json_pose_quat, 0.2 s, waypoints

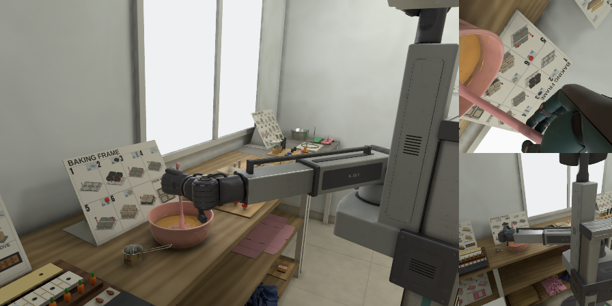R 502 557 217, 63 -77 -12, 77 63 -4, 16, tips 15 32 122, 23 63 123, 6 63 123, -8 31 75, -18 32 68. Base. Camera -259 1168 570, 65 -72 -25, -74 -68 4
{"arm": {"position": [0.502, 0.557, 0.217], "rotation": [0.592, 0.308, 0.683, -0.297], "gripper": 0.016, "thumb": [0.015, 0.032, 0.122], "index": [0.023, 0.063, 0.123], "middle": [0.006, 0.063, 0.123], "ring": [-0.008, 0.031, 0.075], "little": [-0.018, 0.032, 0.068]}, "base": [0.000, 0.000, 0.000]}

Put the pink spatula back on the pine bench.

{"arm": {"position": [0.503, 0.555, 0.217], "rotation": [0.597, 0.320, 0.677, -0.288], "thumb": [0.014, 0.032, 0.122], "ring": [-0.009, 0.031, 0.077], "little": [-0.018, 0.032, 0.070]}}
